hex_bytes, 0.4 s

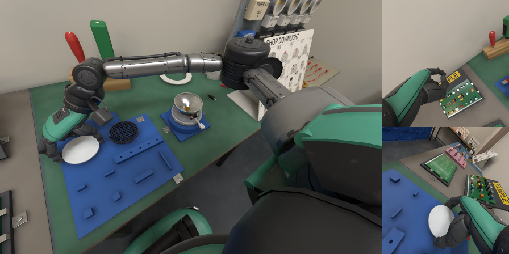R -252 379 185, 0 100 0, -81 0 -59, 84, tips 15 -1 124, 24 99 125, 6 97 125, -10 40 66, -21 39 59. L -472 80 112, 0 100 0, 59 0 -81, 0, tips 33 -78 95, 28 -109 121, 5 -40 64, -10 -38 59, -22 -37 55. Base. Head -37 41. Camera 1182, 12 79 61, 99 -15 0

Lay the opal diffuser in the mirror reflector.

8008008008008008004DF8078C78067FC7A880E7FF7C98038017FE7DD8098007D8800800800800800800FFF800800800800800800800800800800800800800800800800800800800800
